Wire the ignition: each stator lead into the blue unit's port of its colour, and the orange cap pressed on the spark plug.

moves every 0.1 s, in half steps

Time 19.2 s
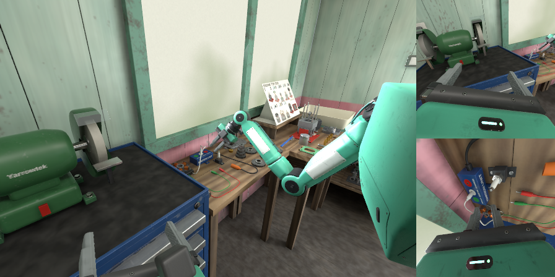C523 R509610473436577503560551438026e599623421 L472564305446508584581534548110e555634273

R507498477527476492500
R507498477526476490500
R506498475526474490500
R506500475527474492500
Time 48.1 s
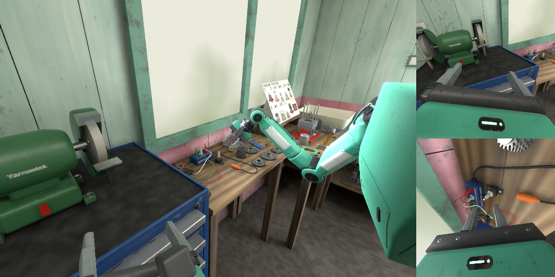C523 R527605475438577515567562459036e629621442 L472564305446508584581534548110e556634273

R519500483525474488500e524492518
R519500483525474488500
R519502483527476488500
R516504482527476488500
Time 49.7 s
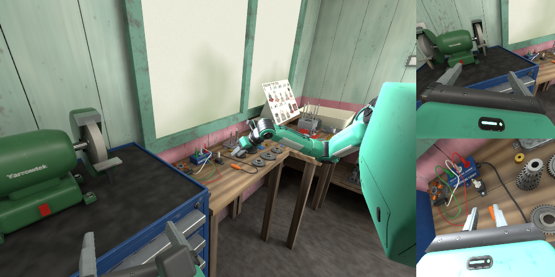C523 R537614464448577537577523560036e649607459 L472564305446508584581534548110e556634273

R504516494526476490500
R503516497524476489500
R504514498524478489500
R504512498520482491500
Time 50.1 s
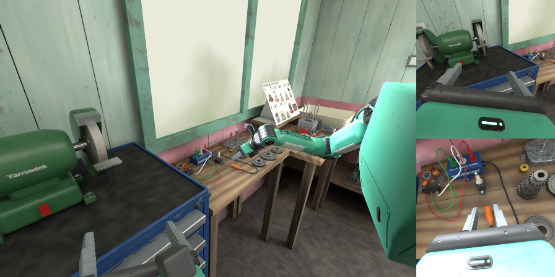C523 R537617464448574542568507573036e652603462 L472564305446508584581534548110e556634273

R501508497513486494500e501498502
R499504498507494497500
hold
R502498499500500500500
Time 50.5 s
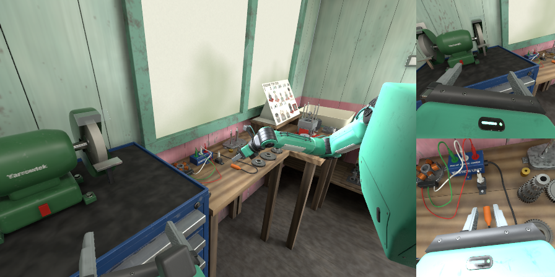C523 R537619464448573543563499577036e652603463 L472564305446508584581534548110e555634273

hold
hold
R503508497496500495500
R503520497491500491500
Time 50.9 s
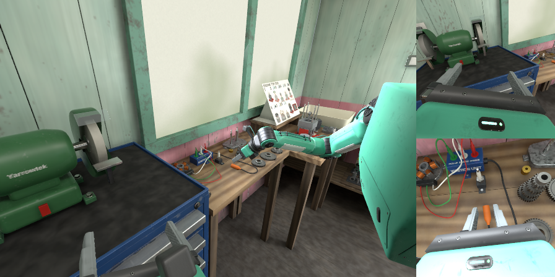C523 R537620464449576542563500578036e652602463 L473564305446508584581534548110e555634273

R503528497491500489500
R503534497491500489500
R503536497492500493500
R503534497
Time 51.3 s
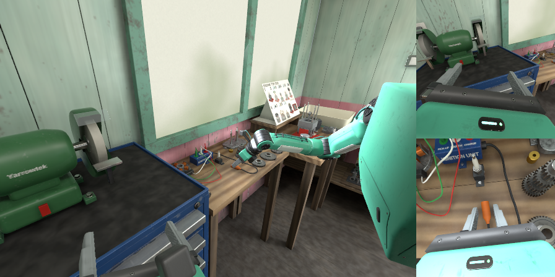C523 R537628463455581537563501577036e651603462 L472564305446508584581534548110e555634273

R503526497
R502518499
hold
R502502499
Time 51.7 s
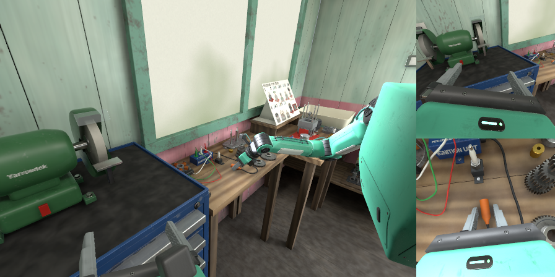C523 R538631463454581537563500577036e652604461 L473564305446508584581534548110e555634273

hold
hold
R501500497500500500464
hold
hold
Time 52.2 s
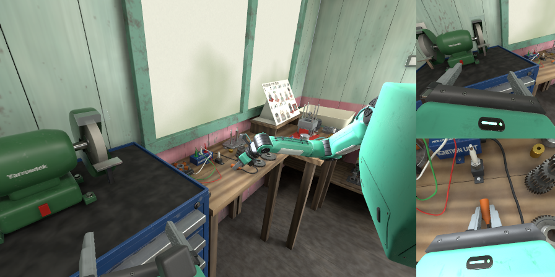C523 R538631463454581537563500577020e652604461 L472564305446508584581534548110e555634273

hold
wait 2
R500484500496504502500
R500466500490510502500
R498458501483516506500e483506497
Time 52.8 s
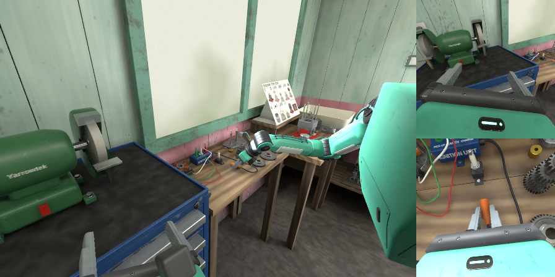C523 R537628463455582536566504575020e651604462 L472564305446508584581534548110e555634273

R496460502477522508500e481512491
R496462502476524509500e479510492
R495462504476526509500e477510493
R494464505476526509500e475512489
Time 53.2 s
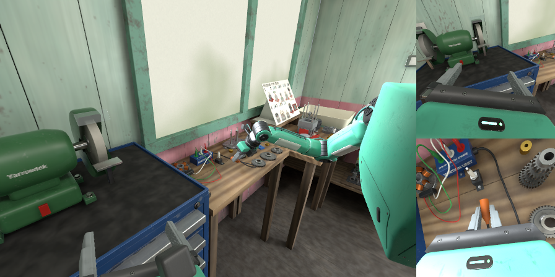C523 R536620464455585528577521560020e647606460 L472564305446508584581534548110e555634273

R494466505476526509500
R492468506476526509500
R490470507476524509500
R490470507475524507500
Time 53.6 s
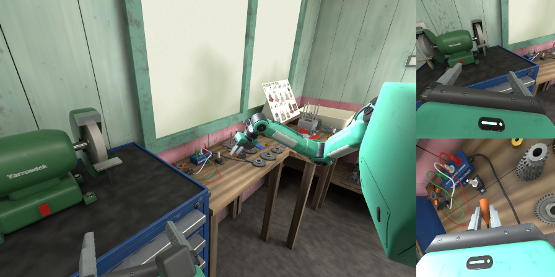C523 R534613466454586521585536539020e642609458 L472564305446508584581534548110e556634273

R490472507475526507500
R488474508476526509500
R488476508476526509500
R486476508476526509500e468516482
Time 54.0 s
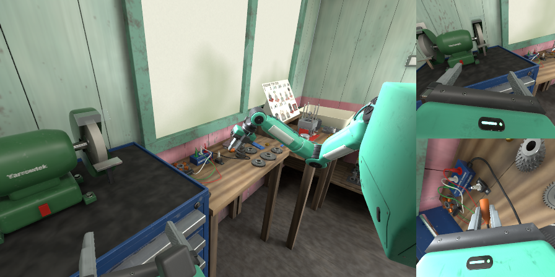C523 R532608468452587513587547514020e636611456 L472564305446508584581534548110e556634273

R486478508476526509500
R486482508476524509500
R487482510476524509500
R487482510476526509500
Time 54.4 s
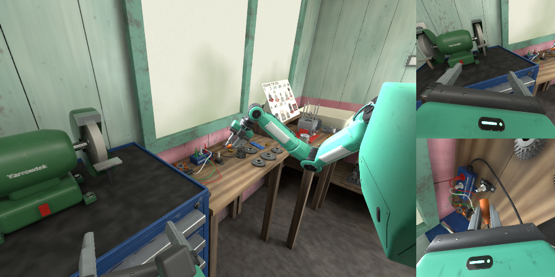C523 R528604470448585506584553488020e630613452 L472564305446508584581534548110e556634273

R486484508476526509500
R486488508476526509500
R486488508474526510500
R486488508476526509500
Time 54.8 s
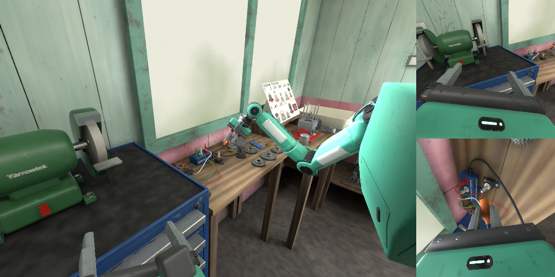C523 R525601472442582500575553461020e625616448 L472564305446508584581534548110e556634273

R486490508476526509500e471512476
R487494510476526509500e471514474
R486496508476524509500
R488496508476524509500
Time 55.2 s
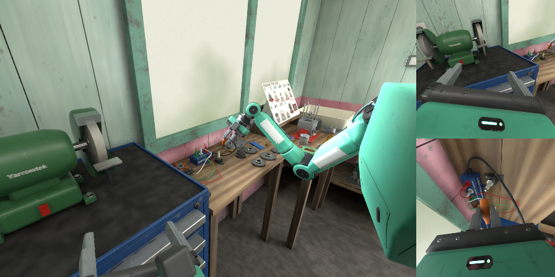C523 R522600475436577496562548438020e619618443 L472564305446508584581534548110e555634273

R488496508476526509500
R490498507476526509500
R490500507476526509500
R490504507476526509500
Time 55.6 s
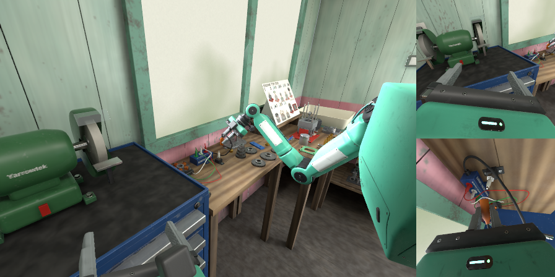C523 R519600477431572495545538419020e615621438 L472564305446508584581534548110e555634273

R492504506474526510500
R493506503474526510500e479512463
R493506503476526509500e478512462
R493508503476526509500e482512464
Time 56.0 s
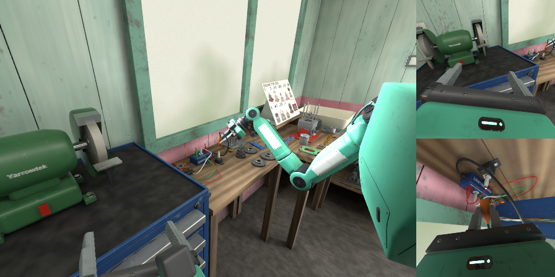C523 R517602478425566495526523406020e611624430 L472564305446508584581534548110e555634273

R496510502476524509500e486512465
R498512501477522508500e488510464
R498512501479522507500
R500510500483518506500
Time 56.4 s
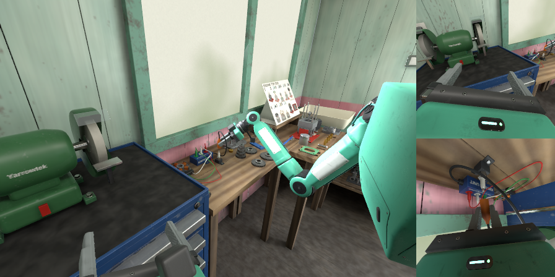C523 R516605479420560498508506401020e609626422 L472564305446508584581534548110e556634273

R502506499486514504500
R502502499493508503500
hold
R502498499500500500500
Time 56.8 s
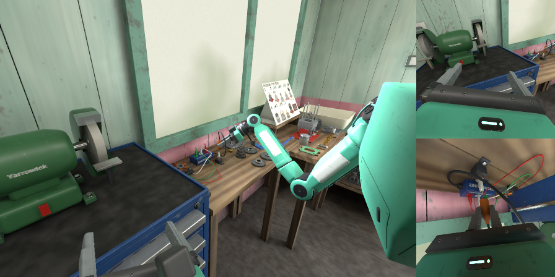C523 R516606479419558499501500400020e608627419 L472564305446508584581534548110e556634273

hold
hold
R501504502501500502500
R502510504502500504500
R501514502
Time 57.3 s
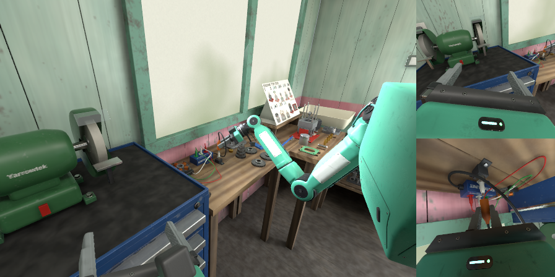C523 R516608479418557500501501400020e609628418 L472564305446508584581534548110e556634273

R502514499
R502514499
R502516499
R502518499
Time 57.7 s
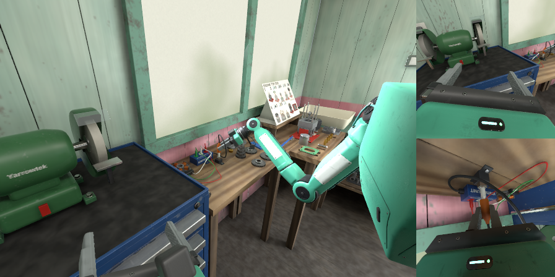C523 R516612479418557500501501400020e610629417 L472564305446508584581534548110e556634273

R502518499
R502510499
hold
hold
R502506499
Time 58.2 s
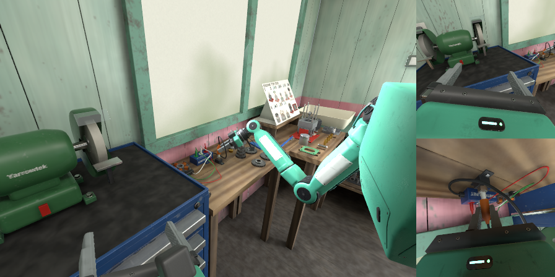C523 R516614479418557500501501400020e611629416 L472564305446508584581534548110e556634273

R502512499
R500516500
R500522500e498504490
R500526500
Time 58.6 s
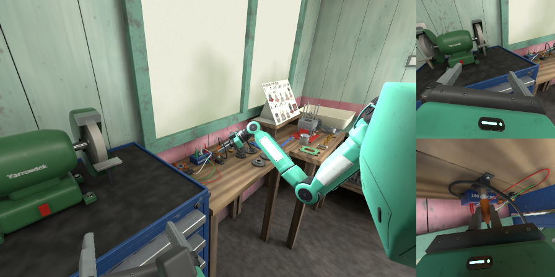C523 R516616479417556500501501400020e612630415 L473564305446508584581534548110e556634273

R500526500
R500530500
R500536500
R499542498
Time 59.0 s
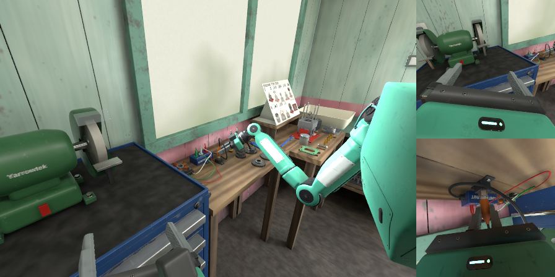C523 R516617479416554500501502400020e613630414 L473564304446508584581534548110e555634273

R499546498
R499540498
hold
hold
R499526498
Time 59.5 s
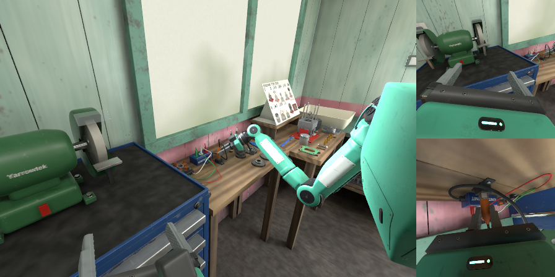C523 R516618479416554501501502400020e613631414 L473564304446508584581534548110e555634273

R499516498
R499504498
R499494498
R499492498
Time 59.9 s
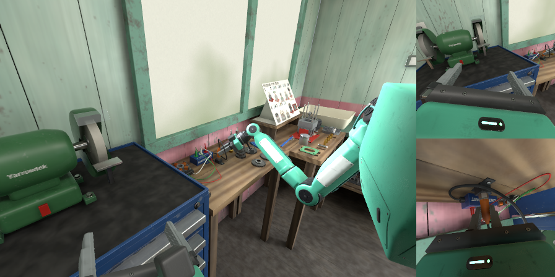C523 R516618479418557500501501400020e612630415 L472564305446508584581534548110e555634273

hold
hold
hold
R502492499501500502510
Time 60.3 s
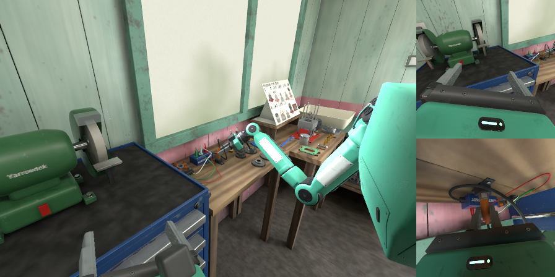C523 R516618479418558500501501400020e612630415 L472564305446508584581534548110e555634273

R502494499
hold
R506496499500500500520
R517486499
